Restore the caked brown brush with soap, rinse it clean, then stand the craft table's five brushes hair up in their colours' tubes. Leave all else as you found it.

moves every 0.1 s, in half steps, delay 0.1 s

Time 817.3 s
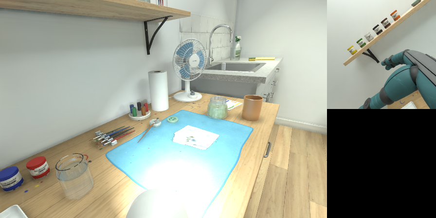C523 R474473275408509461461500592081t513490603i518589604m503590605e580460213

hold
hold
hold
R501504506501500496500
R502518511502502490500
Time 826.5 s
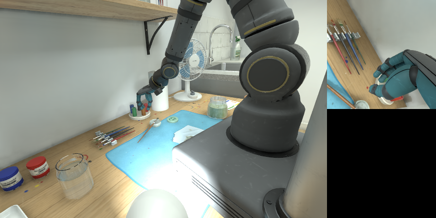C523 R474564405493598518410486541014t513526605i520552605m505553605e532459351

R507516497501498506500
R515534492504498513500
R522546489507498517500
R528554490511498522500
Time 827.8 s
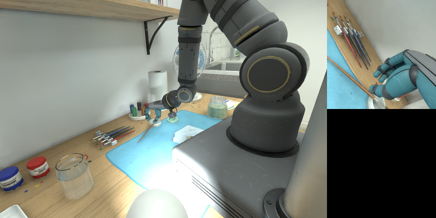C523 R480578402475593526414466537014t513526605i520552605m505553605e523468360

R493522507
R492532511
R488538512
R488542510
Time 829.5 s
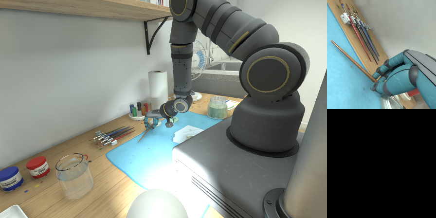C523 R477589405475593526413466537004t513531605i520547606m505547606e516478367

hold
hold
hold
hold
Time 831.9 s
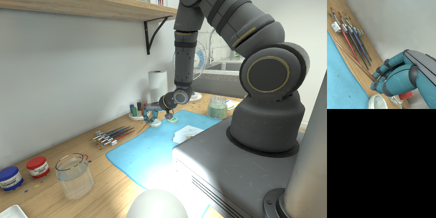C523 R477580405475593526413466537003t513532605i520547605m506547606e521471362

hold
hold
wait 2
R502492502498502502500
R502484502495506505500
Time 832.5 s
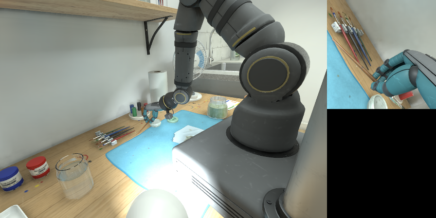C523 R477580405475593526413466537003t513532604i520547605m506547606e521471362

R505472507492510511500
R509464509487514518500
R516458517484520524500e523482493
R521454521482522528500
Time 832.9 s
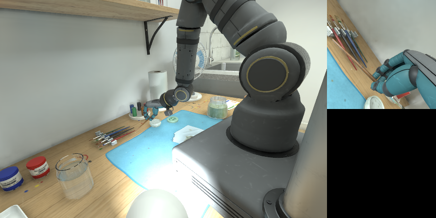C523 R477575406469592522419462544003t513532604i520547605m506547606e525468361

R528456529480526527500
R533458533480526527500
R540460541480526527500
R548460544481526529500
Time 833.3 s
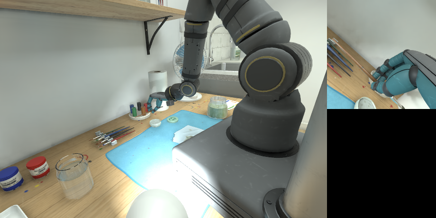C523 R482567410457589517434456561003t513532604i520547605m506547606e530465361

R553462547481528529500
R559462548481528529500
R565464551482528528500
R569464551482528528500
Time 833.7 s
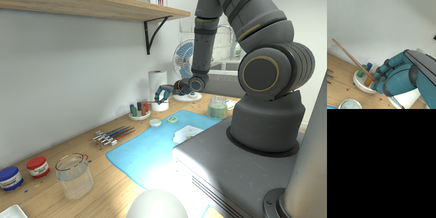C523 R491560418444582516453454576003t513532604i520547605m506547606e536463362

R573466550482530528500
R576468546482530528500
R580470547482530528500
R582472545484530528500
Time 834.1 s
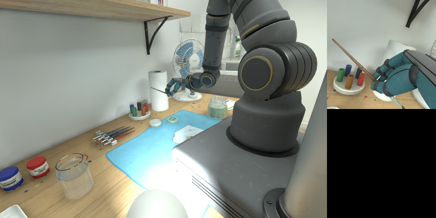C523 R504554427434573518476457587003t513532604i520547605m506547606e542462363

R584472543484530528500
R587474540484530528500
R588476536484530528500
R588480532484532528500
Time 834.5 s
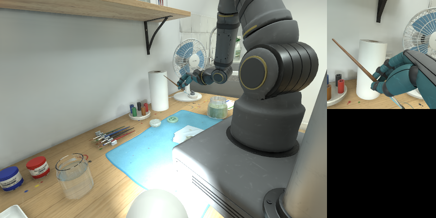C523 R517549434427565523496463593003t513532604i520547605m506547606e546462363

R588480530486532528500
R587482528486532528500
R585486523486530528500
R586488519486530528500
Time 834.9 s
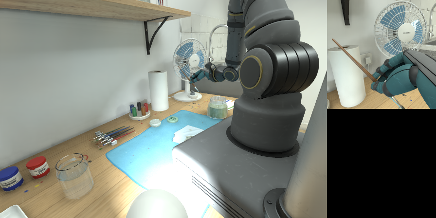C523 R532546439422554531520474594003t513532604i520547605m506547606e551462364

R583490515486532528500
R579492512486532528500
R575496510486532526500
R572498507488532526500
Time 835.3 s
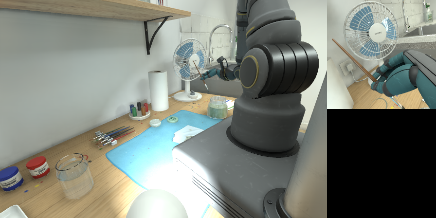C523 R549543443420542544543489590003t513532604i520547605m506547606e555462364

R564500504488532528500
R559502501489532529500
R551504500489530529500
R543506499489530529500
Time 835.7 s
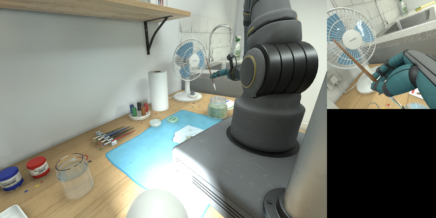C523 R559543444423533554558503581003t513532604i520547605m506547606e557462364

R531506497490528527500
R521506497490524523500
R512506498494518515500
R506506499496512510500
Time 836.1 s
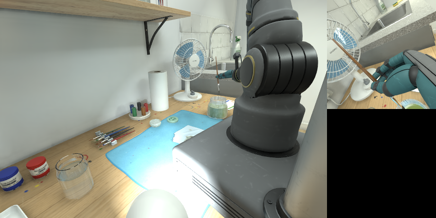C523 R566544443429524566570520568003t513532604i520547605m506547606e558462363

hold
hold
hold
R497510495498500500500
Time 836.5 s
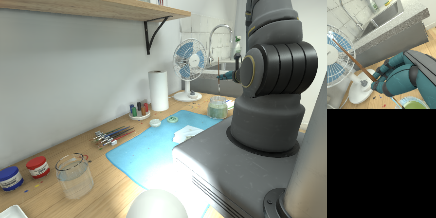C523 R567544443431522569572522565003t513532604i520547605m506547606e558462363

R495522491
R494544489496500499500e495520532
R496560489496500499500
R495574493
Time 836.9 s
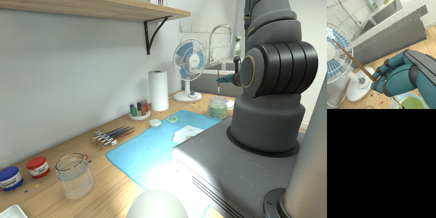C523 R566551441431524568572523565003t513532604i520547605m506547606e557465368

R498574498
R498562500
R502544498
R508522499
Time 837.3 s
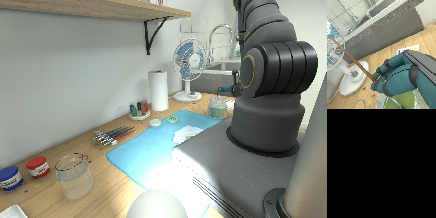C523 R566561441431524568572524565003t513532604i520547605m506547606e558472376

R512510498
R504502488
R491500482
R477498494
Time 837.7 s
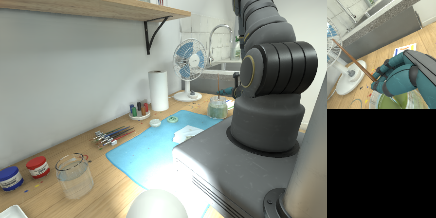C523 R567563439431524568572524565003t513532604i520547605m506547606e559474378

R474500514
R489500529
R512500530
R529500511
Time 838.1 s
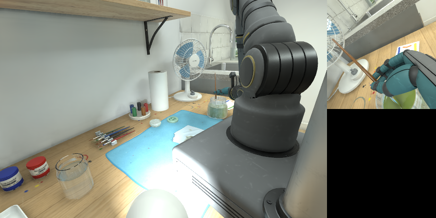C523 R564563442431524568572524565003t513532604i520547605m506547606e558474378

R530498488
R511498471
R486498470
R471500489
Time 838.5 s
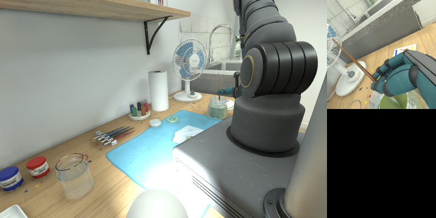C523 R567563439431524568573524565003t513532604i520547605m506547606e560474377

R470500512
R487500518
R508498511
R516490502
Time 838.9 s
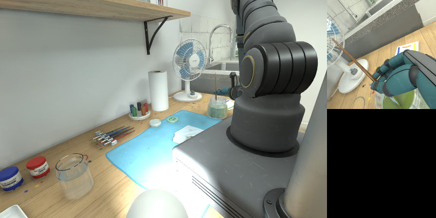C523 R564563441431524568572524565003t513532604i520547605m506547606e559474378

R512478500
R504456501
R500436502
R500424502
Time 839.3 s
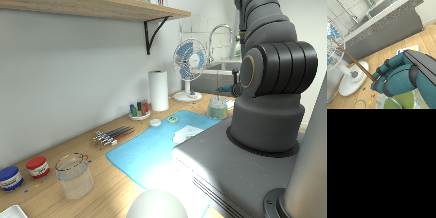C523 R566557441431524568573524565003t513532604i520547605m506547606e559469372

R498424500
R500438500
R500456500
R500476502
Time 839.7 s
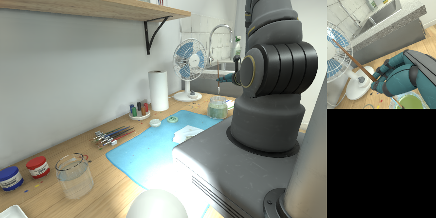C523 R566545441431524568573524565003t513532604i520547605m506547606e557461362

hold
hold
hold
R493498505500500502500
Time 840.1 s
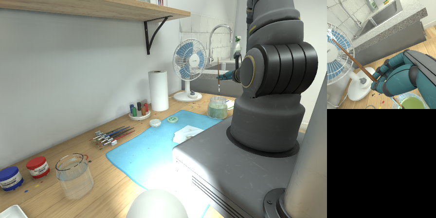C523 R566544441431524568572524565003t513532604i520547605m506547606e557461361

R484494512501502504500
R466490521503502507500
R447488528505504509500
R422492532504504511500
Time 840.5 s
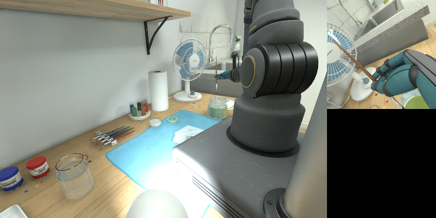C523 R561543444431521569572525564003t513532604i520547605m506547606e556461361

R404496534504504513500
R389504525504504513500
R383508512504504513500e451510513
R381514498502504510500
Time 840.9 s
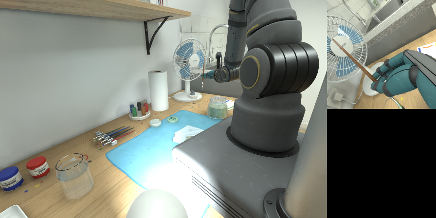C523 R543543449432514572572529563003t513532604i520547605m506547606e549462363

R382518488502504510500
R386522478503504509500
R387526468500502510500
R391528461500502510500
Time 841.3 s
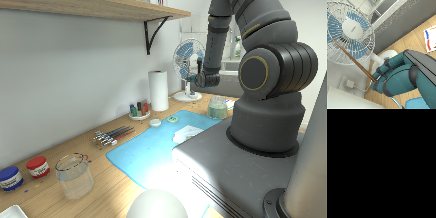C523 R522546445432509573571533562003t513532604i520547605m506547606e540464365

R394532453500502510500
R399536448501502508500
R404540443501502508500
R412548442498502510500
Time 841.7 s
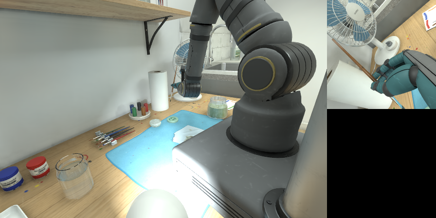C523 R504552436433505574570536561003t513532604i520547605m506547606e531469367

R422556443498502510500
R437560452498500510500
R453558462499500508500
R471548475499500506500
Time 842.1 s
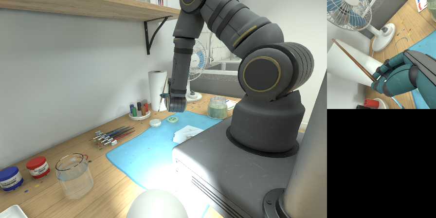C523 R493561428434501575569540560003t513532604i520547605m506547606e523475370

R486534486499500504500
R495520495
hold
hold
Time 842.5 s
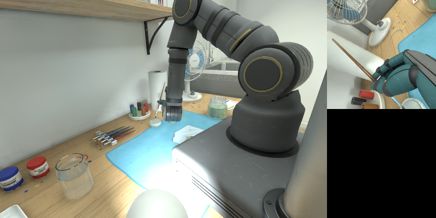C523 R490567425434500575568542560003t513532604i520547605m506547606e518482372

hold
R502506502498500500500
R504514503496500497500
R505520505
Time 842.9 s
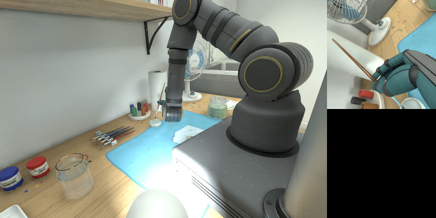C523 R490568426433501575568542560003t513532604i520547605m506547606e518482373

R507520505497500495500
R514516514
R517510519
R493506493
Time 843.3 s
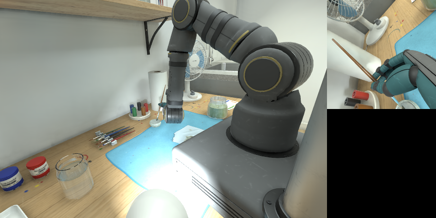C523 R492571428433503575569542559003t513532604i520547605m506547606e518484374

R465502464
R474500472
R505500507
R537500538
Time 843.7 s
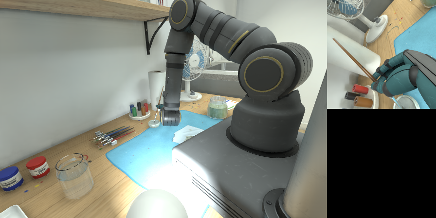C523 R489571424434503575569542559003t513532604i520548605m506547606e517485373

R538500540
R500498500
R462498460
R467498465
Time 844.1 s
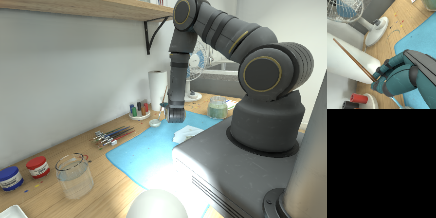C523 R490571426433503575569542559003t513532604i520548605m506547606e517485374

R502500502
R537500538
R538500540
R500500500
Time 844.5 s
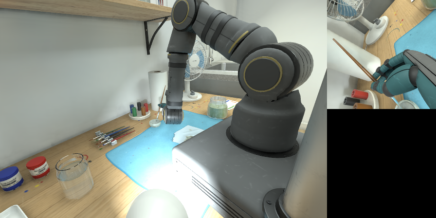C523 R492571428434503575569542559003t513532604i520548605m506547606e519485375

R462500460
R467500465
R502500502
R537498538
